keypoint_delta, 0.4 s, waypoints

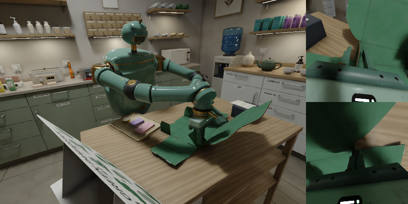R 179 393 496, 1 100 -3, -72 -1 -70, 2. L 328 377 663, 62 43 -65, -72 0 -69, 34. Camera 444, -2 38 92, 100 5 0

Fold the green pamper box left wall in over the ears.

R495501508505500485511499491 L486491514498499496504499503
